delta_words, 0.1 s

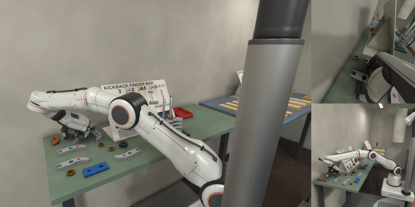R -406 454 816, -21 94 26, 87 5 49, 15, tips 24 40 154, 25 91 155, 9 62 102, -14 57 91, -31 56 82. Base. Camera 451, 1 30 95, 100 -2 0

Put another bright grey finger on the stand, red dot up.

R left 1 near 1 tipaway 0 close 15t502517494i503485493m500500495r500500496l501501496 B500500500
